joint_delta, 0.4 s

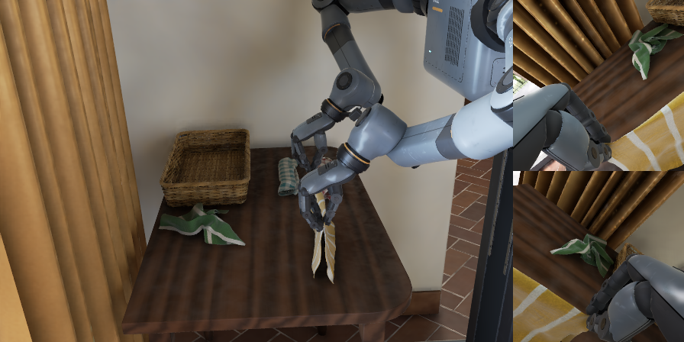R joints 68 63 -116 138 6 -75 122, 397 -107 146, 1 0 -100, 100 -6 1, 0, tips 15 33 123, 23 46 123, 6 46 124, -13 48 121. L joints 39 77 -90 138 1 -62 97, 408 158 145, 0 -1 -100, -100 6 0, 0, tips 16 -32 123, 23 -45 123, 6 -45 124, -13 -48 121. Torso joints 741. Base. Camera 538 1063 648, -1 -92 -40, -100 3 -4

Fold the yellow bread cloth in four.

R495490493485492505508500t503516494i499491496m500496498r500500500 L494489495484488506505500t503481494i499509497m500504498r500500500 T522 B500500500
